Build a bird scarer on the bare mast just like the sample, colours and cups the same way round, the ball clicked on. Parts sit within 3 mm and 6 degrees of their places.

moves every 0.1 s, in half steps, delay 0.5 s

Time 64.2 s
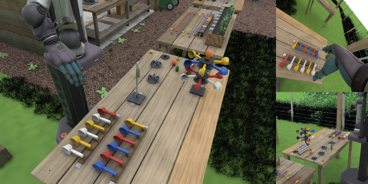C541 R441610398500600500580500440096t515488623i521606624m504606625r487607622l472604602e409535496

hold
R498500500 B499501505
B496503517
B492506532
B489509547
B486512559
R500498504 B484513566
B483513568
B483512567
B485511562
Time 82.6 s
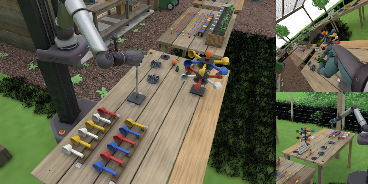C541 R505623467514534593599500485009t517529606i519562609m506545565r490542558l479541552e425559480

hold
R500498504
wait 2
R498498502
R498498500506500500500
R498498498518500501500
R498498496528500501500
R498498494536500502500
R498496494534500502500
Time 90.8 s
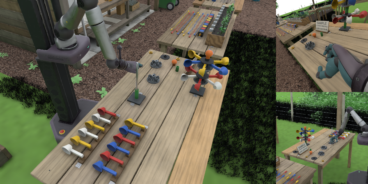C541 R499681521503566575600503494029t516516607i516577607m506544574r490541566l479539559e444566490

R554516633484492497500
R552516633484492497500
R552518633484492497500
R550520633484492497500
R548522632484492497500
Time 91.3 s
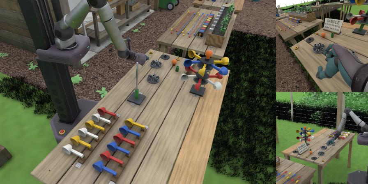C541 R512685551498574568600502500029t516516607i516577607m506544574r490541566l479539559e453567503

R548522632486492495500e523538605
R544526632484492495500e521546601
R540530628484492495500e517552601
R534534620486492495500e513554599
R525534595490494498500e510552585
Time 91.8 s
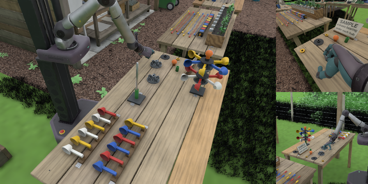C541 R523689578495581559600501506029t516516607i516577607m506544574r490541566l479539559e461572524

R515532569492496498500e507544564
R508522536e502528540
Re501516522
hold
hold
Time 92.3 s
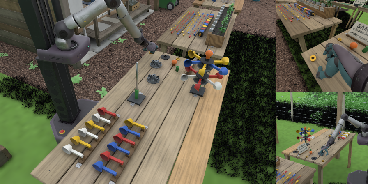C541 R532695602494586550599500511029t516516607i516577607m506544574r490541566l479539559e466581544

hold
hold
hold
R496498496
hold
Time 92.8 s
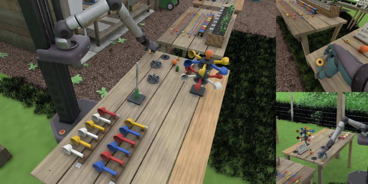C541 R535700613494589546599500514029t516516607i516577607m506544574r490541566l479539559e466586552

hold
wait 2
R498508502500498500500
R498518506502498500500
R498530508
R498534508t501505500i501494500
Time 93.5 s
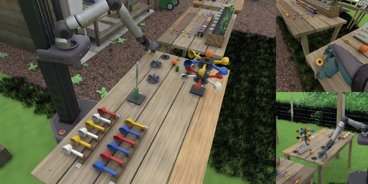C541 R535700613494589546599500514029t516516607i516577607m506544574r490541566l479539559e466586552

R498530506t501512500i501488501
R498522504i501488500
R498512502t501509500i500495500
hold
Rt499494499i500497499m500500499
Rt499495498i501494498m500500497r500500497l500501498
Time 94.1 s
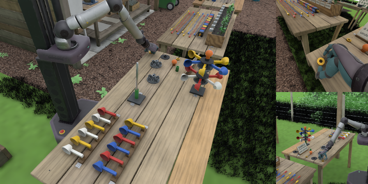C541 R535704614493588547599500515029t516517607i516577607m506544574r490541566l479539559e467590553

Ri501495499l501500497
R498496498t500502499i501496499m500500497r500500497l501500497
R496482496i500497500m500500497r500500497l501500498
R496466492t500503500m500500497l500500498
R495450470i500496499m500500497r500500497l500500498
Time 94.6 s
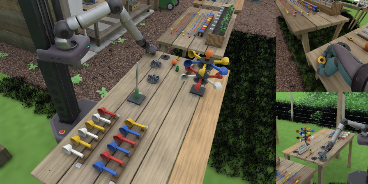C541 R535707615493588547599499515014t517527607i517567608m506544574r490541566l479539559e468592555

R493442444t500502499m500500497l500501498
R490432413500502500500m500500497r500501498
R487426393r500501498e487432399
R484424381500504500500m500501498l500501499e480432383
R482424377500504500500r500501499e474438373
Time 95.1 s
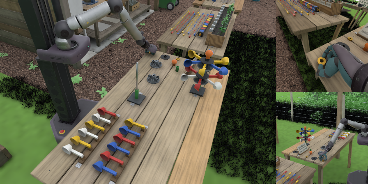C541 R535706615493588547599500515015t517524606i518564608m506544569r490540561l479539555e467591555

R480426377500504500500l500501499e466444366
R480426375500504500500e459452356
R478428375500506500500e451464343
R476428375500506500500e442482323
R474428375500506502500e433504305
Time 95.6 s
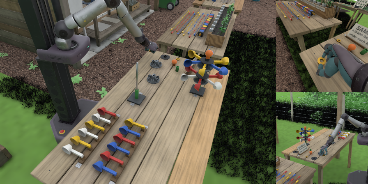C541 R533693598494588547599500513015t517524607i517564608m506544565r490541558l479540553e465578539

R474428375500508500500e422526296
R474426373500508500500e409538307
R476426371500510498500e398544329
R476426371502510500500e393542357
R472428373502510500500e390536381
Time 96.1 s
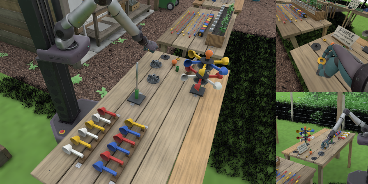C541 R529678572496588547600500509016t517524607i517564608m506545564r490542558l478541552e456567511

R470430372502512500500
R470432372500512500500
R468436372500514500500
R468438372500514500500
R466440372500516500500e398518457
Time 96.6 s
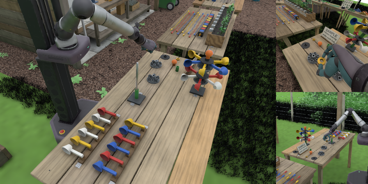C541 R525664546499589546600500503016t517524607i517564608m506545564r490542558l478541552e437572475

R466442370500516500500e401514467
R464446370500518500500e405512475
R464452368500520500500e411514480
R462456368500522500500e417512486
R462462366500522500500e422512490
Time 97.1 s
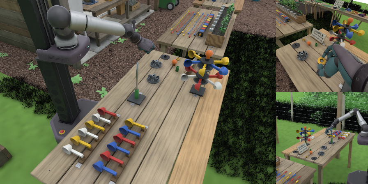C541 R519650520503588547600500493016t517524607i517564608m506545564r490542558l478541552e414578458

R462472368500524500500e428510495
R462482376500524500500e438510497
R469494398500520500500e452508498
R476504425500516500500t500501500
R486508457t499500500i501496498m500500501l500500501
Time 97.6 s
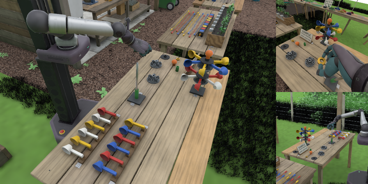C541 R512639493510588546598499480016t517524607i517564608m506545564r490542558l478541552e394580452

Rm500499502r500500501
Rm500499503r500500502l501499502
R498498500t500501499i500497499
hold
hold
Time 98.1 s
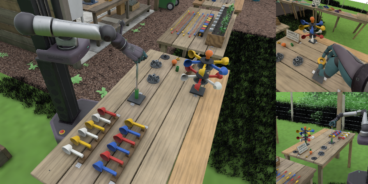C541 R506636469517588544594499466016t517524607i518564608m506545564r490542558l478541552e382582451

R498498502
hold
R498500506
hold
hold
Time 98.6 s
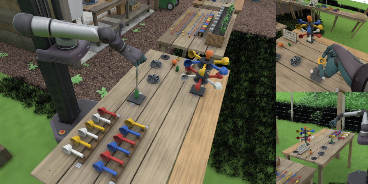C541 R505637466517588544593500464016t517523607i518564608m506544567r490542560l479540554e381583451

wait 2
R502500500502502498500
R504504500504502496500
R504510500
R500516500
R498526502
R498536502
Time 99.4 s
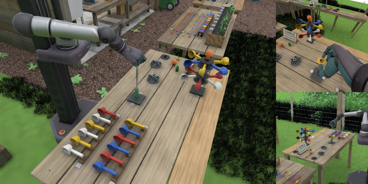C541 R505637467517588544593500464016t517523607i518564608m506544567r490542560l479540554e381583451

R498554502
R500574502e510522490
R498596502
R498612502
R498620502
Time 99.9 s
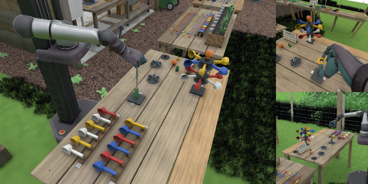C541 R506640466519587545593499463016t517523607i518564608m506544567r490542560l479540554e381585450

R498626502e529542483
R498626502e531546483
R498622502
R498596502
R498566502
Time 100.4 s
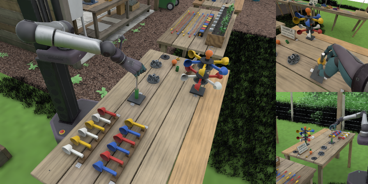C541 R506656466519587545593499463016t517523607i518564608m506544567r490542560l479540554e384591448

R498536502t500501500i500499500
R498518502t500499500i500501500
Rt500496500i500503500
R498502502t499494500i499509500m500500501r500500501
Rt499493501i498514500m500500504r500499503l500500502
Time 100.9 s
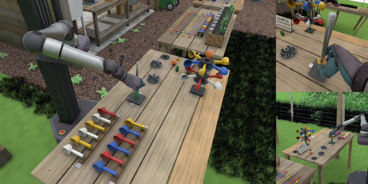C541 R506681466519587546593499463016t517523607i518564608m506544567r490542560l479540554e389601444

Rt499497500m500500505r500498503l500499504
Ri499505499m500500505r500498503l500499504
Rr500500502
R496492494r500500502l500500502
R491482482
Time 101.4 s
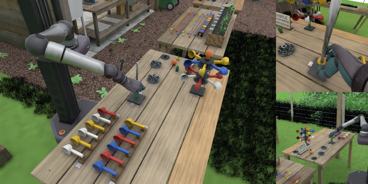C541 R506686466519587545593499463021t517520607i517567608m506544568r490542560l479540554e390603443

R475464473r499500502
R457446474
R437430487r500500501e419470514
R420416508498498500500
R418414532498496502500t500502499i500499500
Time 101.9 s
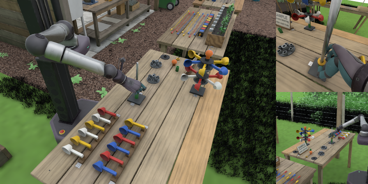C541 R506686466519587545593499463029t516516607i516577607m506544574r491540564l479539559e390603443

R429420555496494502500t501505499i501497500m500500499r500500498l500500499
R450432576496492502500t500502499i500499500m500500501r499500500l501500500
R476446593494488504500t500503499i500497499m500500499r500500499l500500499e495426530
R501462608492484504500t500499500i500499500m500500501r500500501l500500501e537416530
R526476621490480504500t500502500i500497499m500500498r500501498l500500499e579408530
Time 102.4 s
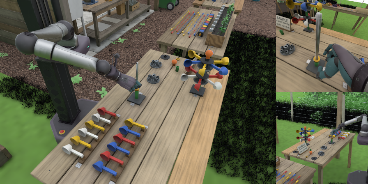C541 R497675462519587545593498463029t516517607i516577607m506544574r490540566l479539560e377600445

R546490628488478503500t501499501i500500501m500500501r500500501l500500501e612406535
R560502629486476503500
R568510627484476503500t500499500
R574516626484476503500
R578520624484476501500e662440580
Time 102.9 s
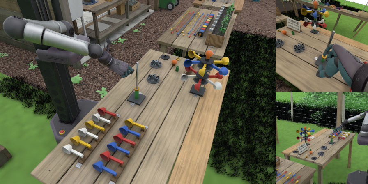C541 R487662477515589542595499469023t516520606i516574607m506544573r490540565l478539559e371585452

R580526622484474501500e658456586
R580528618482474501500
R580532618482472499500
R579534616482472499500
R579538616482472497500
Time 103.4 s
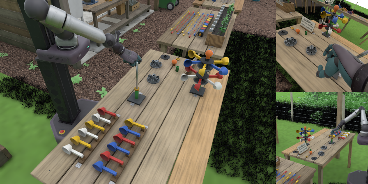C541 R499662502506594535599499485024t516520606i516574608m506544574r490540566l478539560e398567461

R579542614482472497500
R579544614480472497500
R575548614480472495500
R573552612480472495500
R569558607482472493500
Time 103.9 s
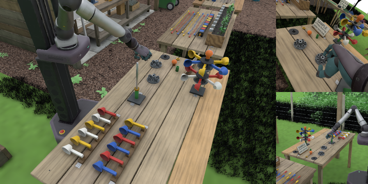C541 R516669526499597524600500504024t516520606i516574608m506544574r490540566l478539560e429563477

R563562603482472493500
R552564587486476493500
R535560560490484496500
R520546535494490496500
hold
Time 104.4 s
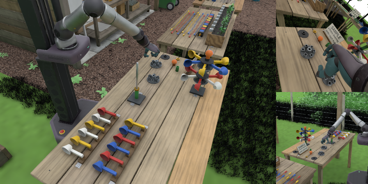C541 R532679549498599510597500524024t516520606i516574608m506544574r490540566l478539560e452575490

hold
R498502500500500500500
hold
hold
hold
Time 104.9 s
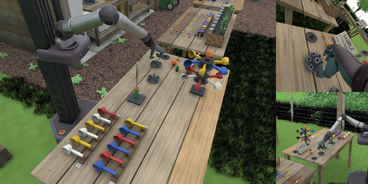C541 R542692565500600501592500539024t516520606i516574608m506544574r490540566l478539560e466588501

hold
hold
R498496496
R498496494
hold
hold
